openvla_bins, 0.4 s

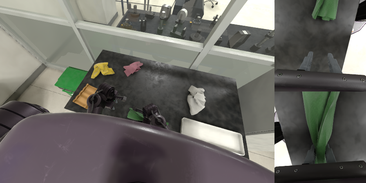R 68 201 736, 0 47 88, 28 -85 45, 22. L -157 93 712, 0 47 88, -29 85 -45, 39. Base. Head 15 62. Camera 1559, 0 -47 -88

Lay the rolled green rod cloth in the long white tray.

128 126 126 128 128 128 29 128 128 128 128 128 128 91 128 128 128 128 128
